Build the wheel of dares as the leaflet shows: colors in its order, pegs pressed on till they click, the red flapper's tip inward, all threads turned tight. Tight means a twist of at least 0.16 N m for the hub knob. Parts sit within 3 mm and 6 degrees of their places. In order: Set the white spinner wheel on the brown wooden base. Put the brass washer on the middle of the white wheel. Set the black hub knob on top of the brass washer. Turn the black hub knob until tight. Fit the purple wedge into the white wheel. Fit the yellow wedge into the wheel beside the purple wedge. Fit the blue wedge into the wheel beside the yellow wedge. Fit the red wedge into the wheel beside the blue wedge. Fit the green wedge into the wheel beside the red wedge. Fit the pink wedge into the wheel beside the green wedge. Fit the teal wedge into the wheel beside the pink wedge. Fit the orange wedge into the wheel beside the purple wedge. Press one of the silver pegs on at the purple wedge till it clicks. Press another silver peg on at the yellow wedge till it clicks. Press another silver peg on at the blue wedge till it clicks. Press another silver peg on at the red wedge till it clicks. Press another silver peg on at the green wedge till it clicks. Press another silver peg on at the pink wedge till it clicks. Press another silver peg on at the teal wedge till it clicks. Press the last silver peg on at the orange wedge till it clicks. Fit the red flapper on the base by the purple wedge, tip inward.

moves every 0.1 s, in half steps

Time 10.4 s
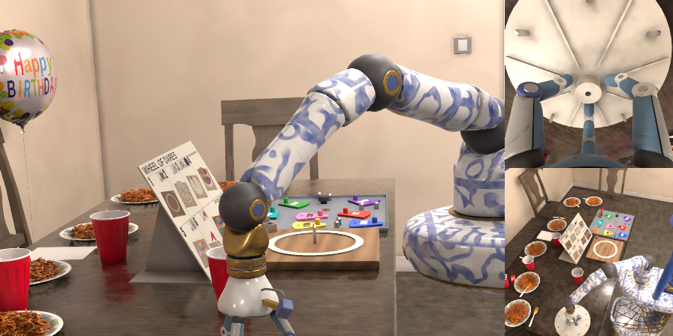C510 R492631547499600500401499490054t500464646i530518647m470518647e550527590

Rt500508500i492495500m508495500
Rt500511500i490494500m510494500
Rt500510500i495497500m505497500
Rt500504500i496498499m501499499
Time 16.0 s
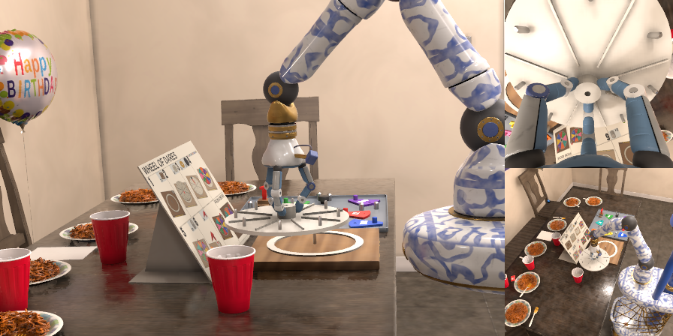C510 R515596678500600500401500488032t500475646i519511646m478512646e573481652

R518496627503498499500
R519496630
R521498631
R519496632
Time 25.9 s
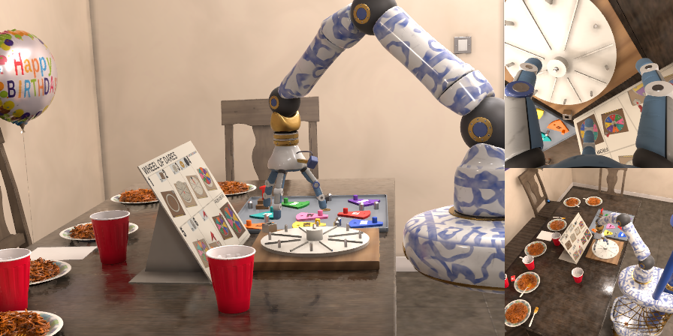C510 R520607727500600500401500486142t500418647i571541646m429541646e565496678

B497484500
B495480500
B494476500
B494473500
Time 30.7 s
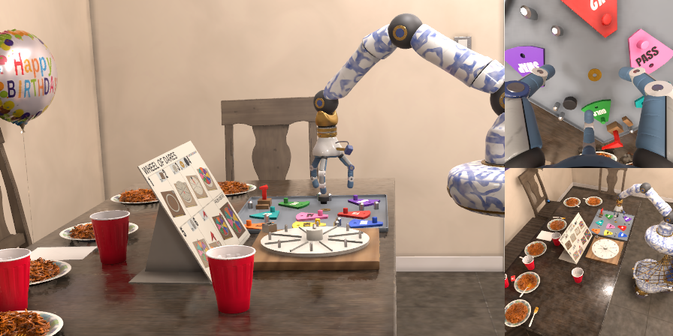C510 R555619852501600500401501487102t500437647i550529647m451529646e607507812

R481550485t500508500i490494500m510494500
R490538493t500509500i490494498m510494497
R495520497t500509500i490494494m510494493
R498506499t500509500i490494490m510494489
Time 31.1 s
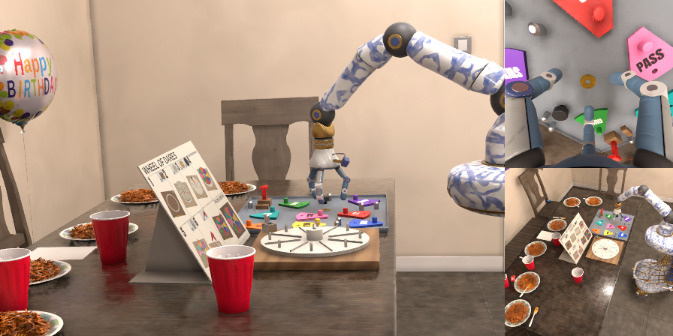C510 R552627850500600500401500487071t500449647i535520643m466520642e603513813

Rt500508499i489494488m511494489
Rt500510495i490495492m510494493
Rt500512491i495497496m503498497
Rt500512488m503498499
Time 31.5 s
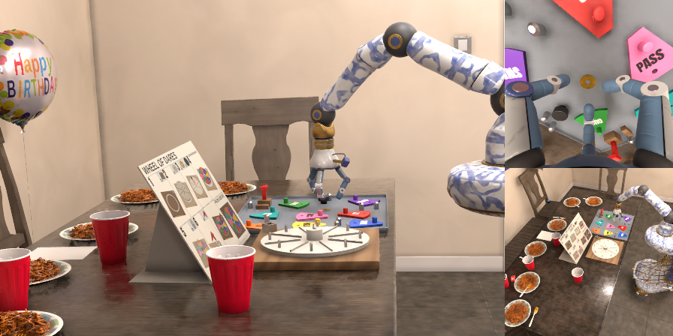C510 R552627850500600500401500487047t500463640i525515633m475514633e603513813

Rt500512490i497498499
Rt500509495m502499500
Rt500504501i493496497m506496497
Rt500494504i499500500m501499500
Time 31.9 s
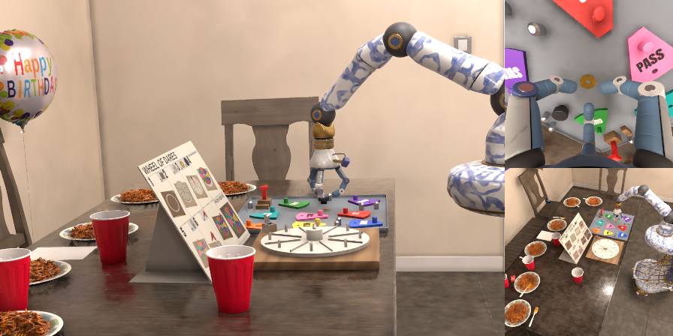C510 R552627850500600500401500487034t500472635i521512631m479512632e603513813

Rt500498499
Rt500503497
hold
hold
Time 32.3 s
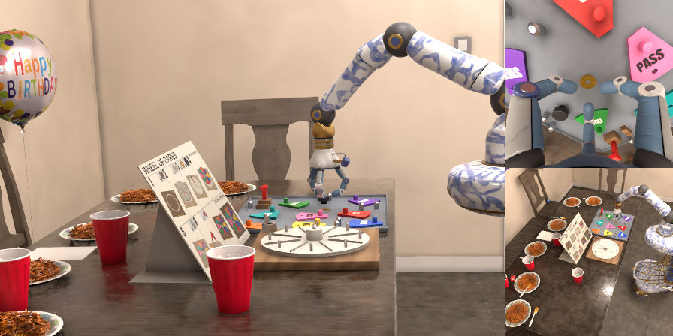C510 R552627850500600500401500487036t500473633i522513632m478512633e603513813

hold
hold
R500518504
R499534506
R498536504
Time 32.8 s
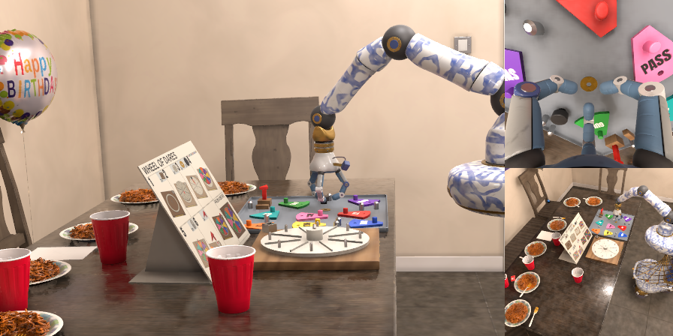C510 R552631851500600500401500487035t500473632i522513633m478513633e602515814

R499526502
R500520500
R500520500
R500516500
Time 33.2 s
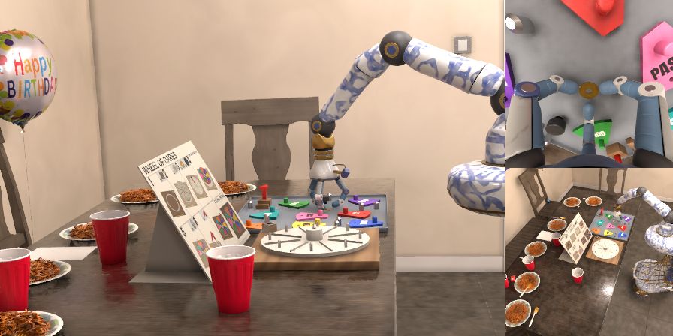C510 R552636851500600500401500487035t500473632i522513633m478513633e601519815

R500510500
R500506500
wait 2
R500502500m499501500
R500504500t500501500
hold
R500504500i501500501
Rt500500501m499501501
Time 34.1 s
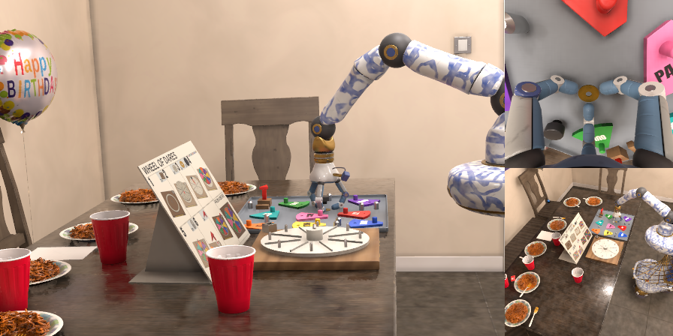C510 R552638851500600500401500487035t500474632i522513632m478513632e601520815

hold
Rt500502501i498499501m502499501
Rt500505500i496498500m504498500
hold
Rt500504500i496497500m504498500
Ri496498501m504498501
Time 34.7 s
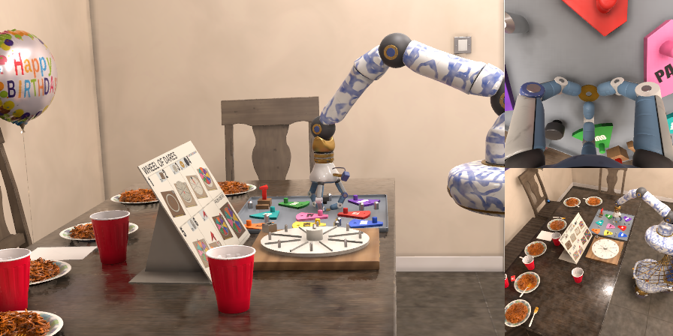C510 R552638851500600500401500487026t500479632i518511632m481511632e601520815

Rt500502501i497498501
Rt500499499i499499499m501499499
Rt500501498i496498497m504498497
hold
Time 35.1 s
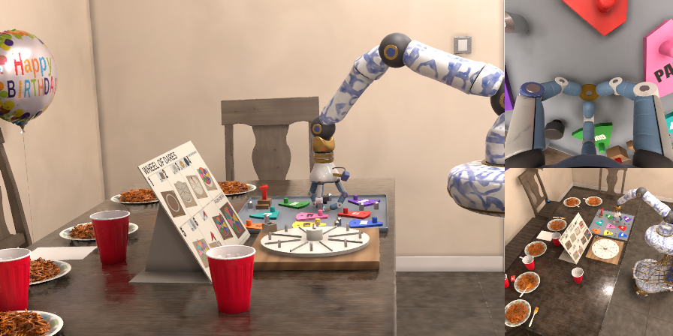C510 R552638851500600500401500487025t500479632i518510632m482510632e601520815

hold
R503494499
R503488499
R500482500
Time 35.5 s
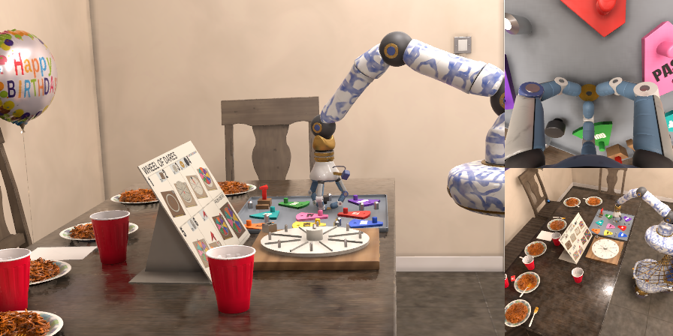C510 R552636851500600500401500487025t500479632i518510632m482510632e601519815

R500480500
R500478500
R500474500
R499460497
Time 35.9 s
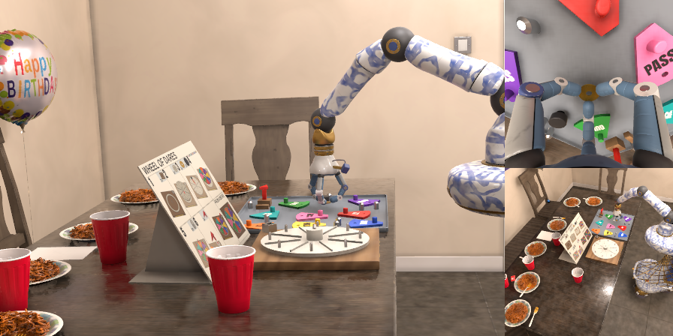C510 R552631851500600500401500487025t500479632i518510632m482510632e602516814

R499442488
R496428465
R494422442
R491418423
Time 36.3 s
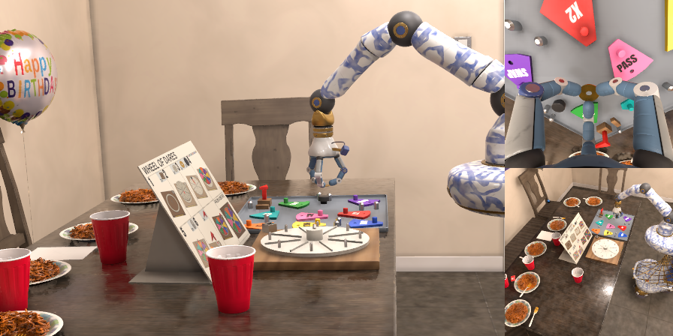C510 R551616842499600501401499487025t500479632i518510632m482510632e606505808

R488422411
R486448397
R485478385
R484494378
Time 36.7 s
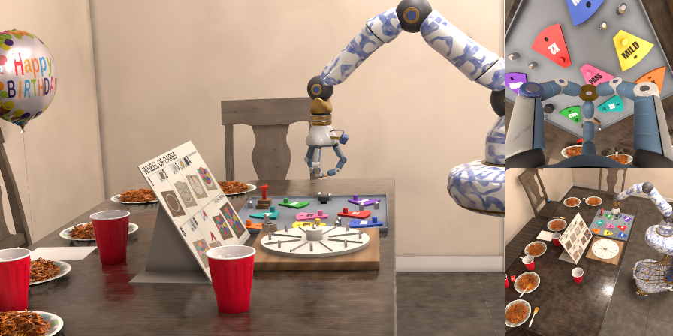C510 R548607822499600501401500487025t500479632i518510632m482510632e609496795

R484498378
R485500379
R484500376498500499500
R484500376
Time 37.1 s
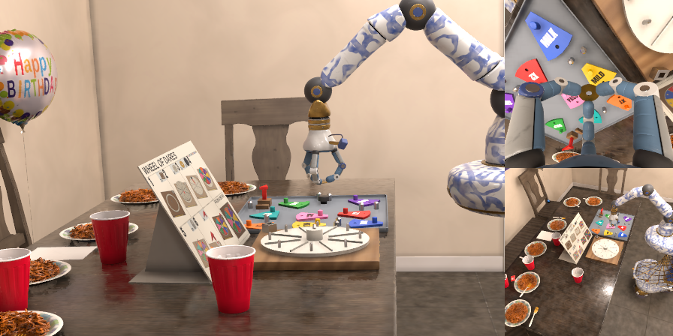C510 R543606793500600500401500488025t500479632i518510632m482510632e608495783

R485500379e494506436
R485500381
R484500378
R485500379
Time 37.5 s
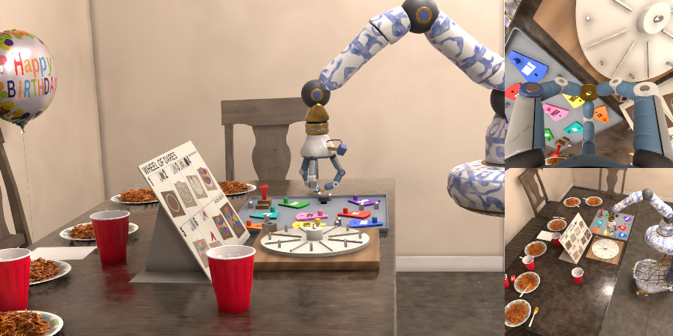C510 R540607767500600500401500488025t500479632i518510632m482510632e607497769

R485500379
R486504383
R487510395
R487518413
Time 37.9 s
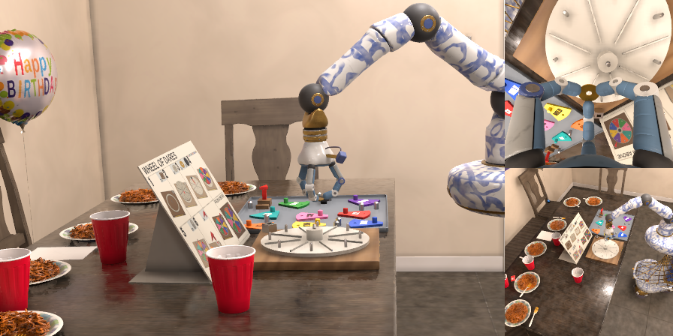C510 R536608743500600501401500487025t500479632i518510632m482510632e605502758

R490526431
R493530453
R496528474
R498516490
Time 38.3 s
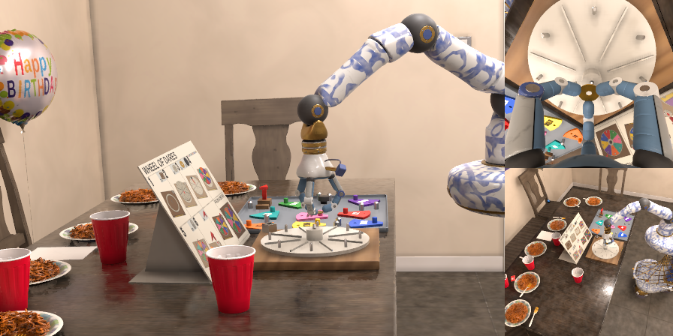C510 R535613734500600500401500487025t500479632i518510632m482510632e602508752

R501506498
hold
hold
hold
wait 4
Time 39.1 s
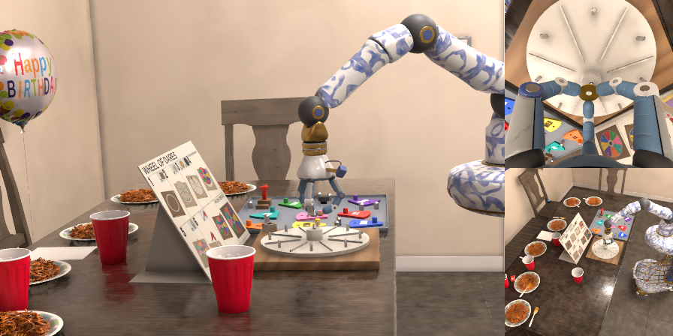C510 R535614734500600500401500487025t500479632i518510632m482510632e602509752

R492512503
R487522505
R489524504
R496518500
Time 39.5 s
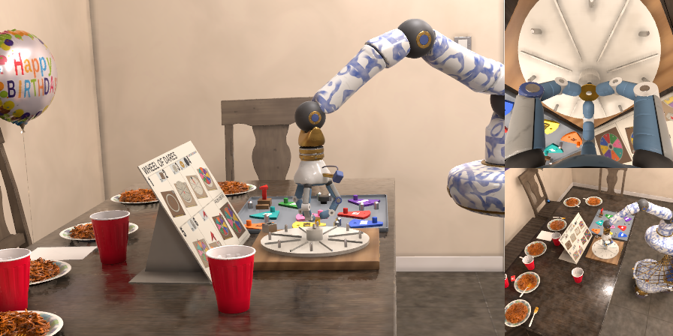C510 R533618735500600500401500487025t500479632i518510632m482510632e600512752

R500512500
R500510500i496498498
R500510500t500503499i496498498m504498498
R500510500
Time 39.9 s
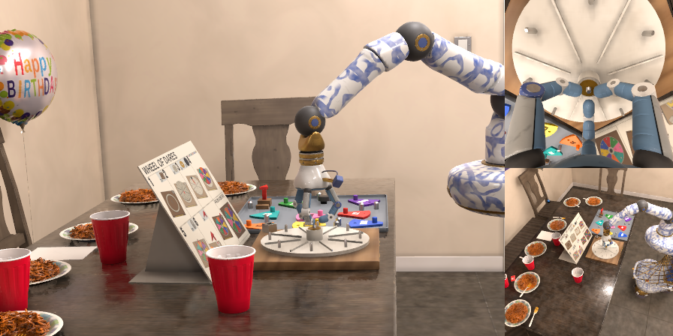C510 R533621735500600500401500487019t500481631i514508630m485508630e599513752

R500508500t500500502i501501503m499501503
R500508500t500503502i499499503m502499503
R500506500i498499502m502499502
R500504500t500505500i496498500m504498500
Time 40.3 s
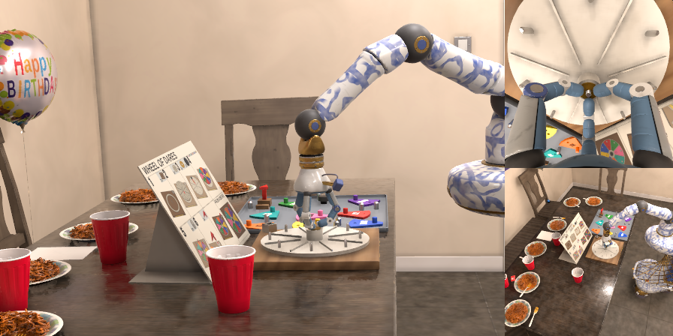C510 R533622735500600500401500487017t500483633i514508633m486508633e599514751

R502502501t500505500i495497500m505497500
Rt500505500
Rt500504500i496497500m504497500
Rt500505500i498499500m505497500
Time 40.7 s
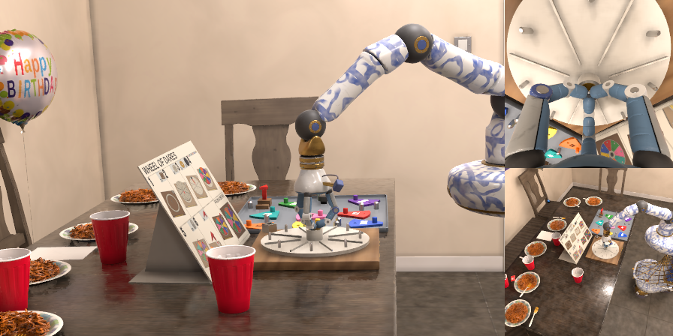C510 R533623735500600500401500487005t500489633i509505633m491505633e599514751

Rt500500499i499500499m501500499
Rt500499499i500500499m500500499
Rt500499499m499500499
Rt500499500i501501500m498501500
Rt500498500i502501500m498501500
Rt500497500i503502500m497502500
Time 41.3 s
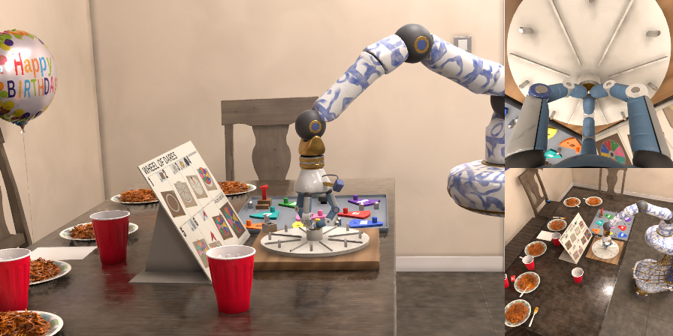C510 R533623735500600500401500487008t500487633i511506633m489506633e599514751

Rt500495500i505503500m495503500
Rt500490500i509505500m491505500
Rt500486501i512507500m488507500
hold
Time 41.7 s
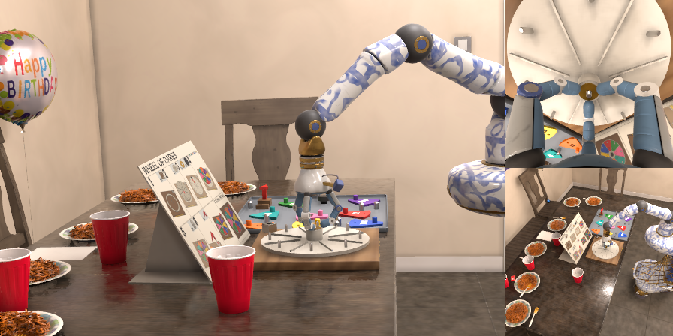C510 R533623735500600500401500487032t500475633i521512633m480512633e599514751

Rt500495500
hold
hold
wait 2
R500494500
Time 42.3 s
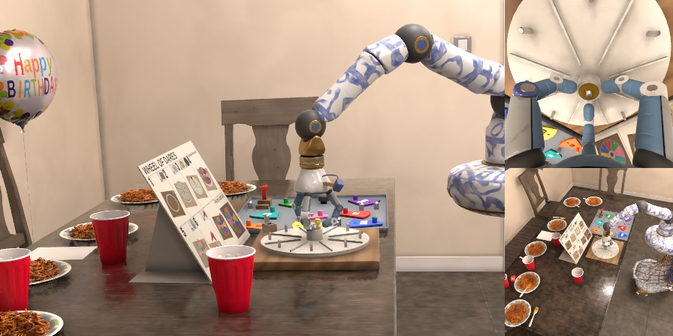C510 R533623735500600500401500487040t500472633i524514633m476514633e599514751

R500490500
R500484500
R501478503
R501466512
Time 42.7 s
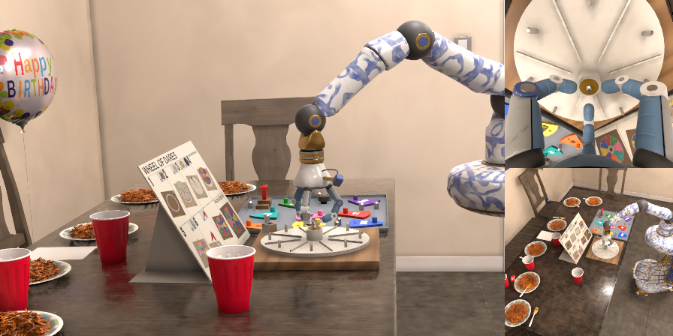C510 R533619735500600500401500487040t500472633i524514633m476514633e600513752

R504456524
R505454546
R509458566
R508464570
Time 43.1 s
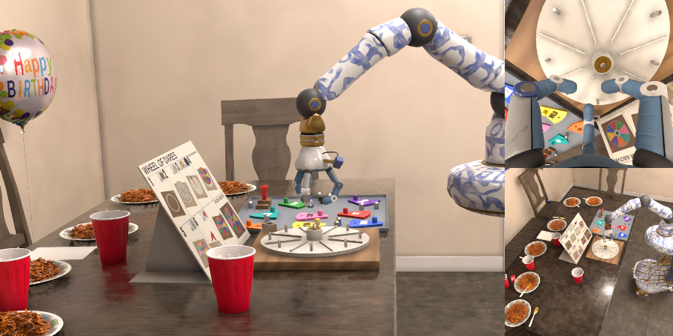C510 R534609746499600500401499487040t500472633i524514633m476514633e603505757

R508470559
R506484536
hold
hold
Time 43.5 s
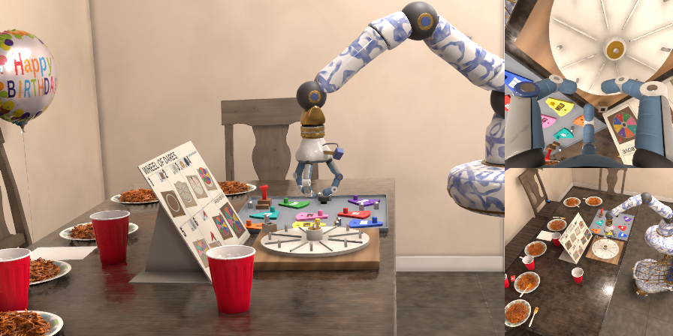C510 R535607752500600500401500487040t500472633i524514633m476514633e605501762

hold
Rt500499500
Rt500493505i505503505m495503505
Rt500478513i520511513m480511513
Rt500459514i532518514m468518514
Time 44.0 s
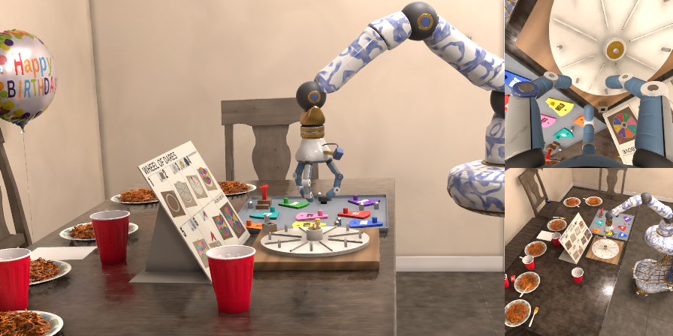C510 R535607752500600500401500487068t500457643i536521643m464521643e605501761

Rt500458508i536521508m464521508
Rt500471501
Rt500485498i516510498m484510498
hold
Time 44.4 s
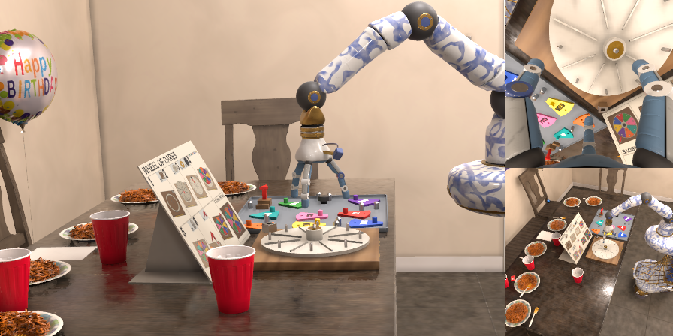C510 R535607752500600500401500487142t500420647i568540647m432540647e605501761

Ri504502499
hold
R500498504t500505500i498498500m502499500
R503498523t500513500i493496500m507496500
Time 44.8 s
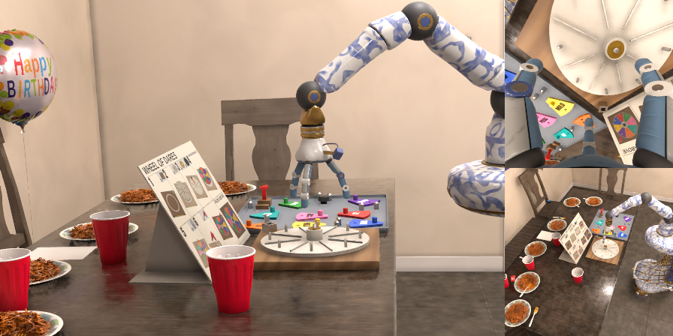C510 R535606753500600500401500487142t500422647i569540647m431540647e605501762

R506500549500498500500t500512500i490494500m510494500
R510500575500496500500t500509500i490495500m509494500
R512498594500496500500t500506500i491495500m509494500
R513498610500494500500i491495500m509495500
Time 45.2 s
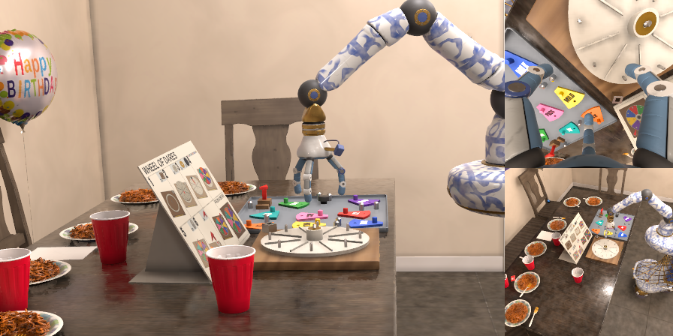C510 R537606767500600500401500485117t500434647i558534647m442533647e606498769

R514498619500492500500t500504500i491494500m509495500
R515500621501492498500t500506500i491494500m509495500
R516500624501492498500t500507500i491494500m509495500
R516500624500492500500t500508500i490495500m509495500
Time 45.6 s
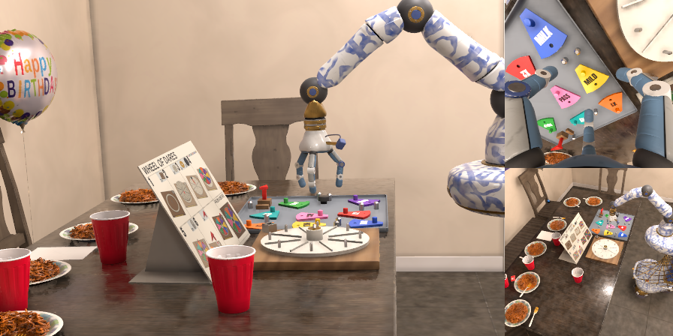C510 R541606796500600500402500479093t500442647i545526647m454526647e607496782

R516500624500490500500t500508500i490495500m510494500
R516500624500490500500t500508500i490494500m510494500
R515500621500490500500t500508500i490494500m510494500
R515498621502492501500t500508500i490494500m510494500
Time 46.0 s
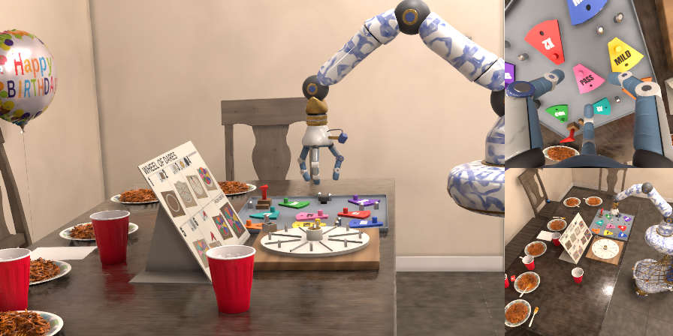C510 R545606819500600499404500472071t500451647i535520647m464521647e608498796

R515500621503492499500t500511500i495497500m505497500
R514500623500490500500t500512500i496498500m505497500
R514500623500490500500t500505499i498499499m502499499
R516502622502492501500t500503499i493496498m507496498
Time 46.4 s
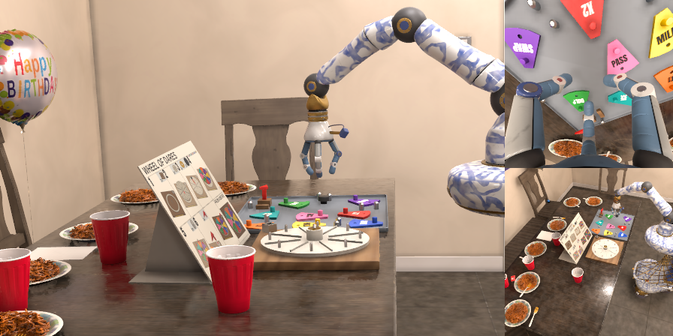C510 R549606849501600499406500465052t500463647i528516647m472516647e609503809

R515508619502494501500t500503500i499500500m501500500
R514532603502494501500t500502500i499499500m502499500
R510558584t500506499i496497499m505497499
R506566562502498501500t500501500i501501500m499501500
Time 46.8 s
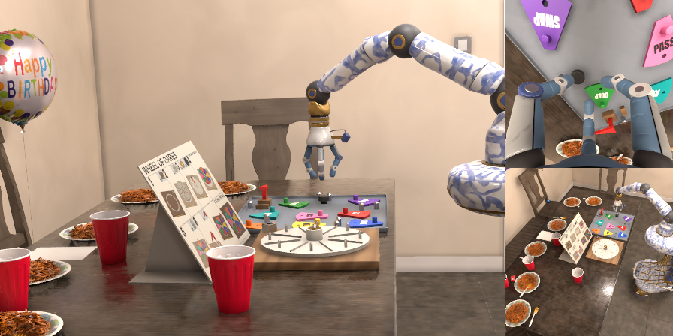C510 R552615869501600499408501461043t500467646i525514646m476514646e608514822

R505562546t500502500i502502500
R503550528m496502501
R502540514i502501501
R500522504
